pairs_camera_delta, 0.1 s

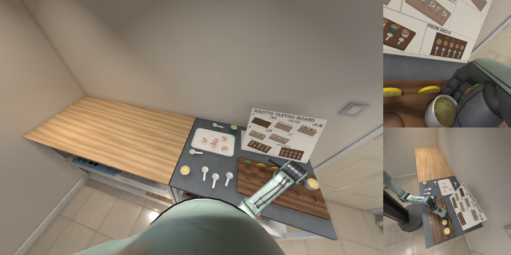R 512 276 741, 2 69 73, 85 -39 35, 64, tips 20 15 148, 31 97 150, 8 98 150, -13 49 79. Base. Camera 787, 0 -68 -73

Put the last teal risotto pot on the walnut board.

position x=-3 y=-21 z=-21 grip=+6 thumb thumb_x=+0 thumb_y=-3 thumb_z=+0 index index_x=+0 index_y=+3 index_z=+0 middle middle_x=+0 middle_y=+3 middle_z=-1 ring ring_x=+0 ring_y=+0 ring_z=-1 | base forward=+0 left=+0 turn_left=+0.0
